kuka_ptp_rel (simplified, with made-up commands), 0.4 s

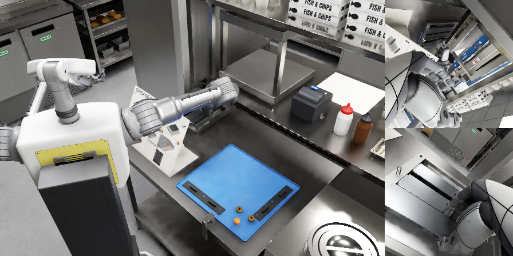R joints 48 74 -93 54 -10 36 89, 626 -592 922, -1 1 -100, 86 51 -1, 37, tips 14 24 134, 26 77 135, 7 77 135, -11 47 60. L joints 47 17 -13 80 110 -69 119, 701 -57 1255, -7 -78 62, 2 63 78, 50, tips 13 -17 134, 26 -84 135, 7 -84 135, -11 -44 71. Torso joints 868. Base. Camera -872 -223 2113, 75 -14 -65, -22 -97 -5

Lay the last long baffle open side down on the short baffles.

R: PTP_REL {A1 -1.38, A2 -1.80, A3 0.62, A4 -2.15, A5 0.96, A6 0.18, A7 -1.47}
R: GRIP(22.2)
L: PTP_REL {A1 0.02, A2 -0.02, A3 0.00, A4 -0.06, A5 0.00, A6 -0.01, A7 -0.03}
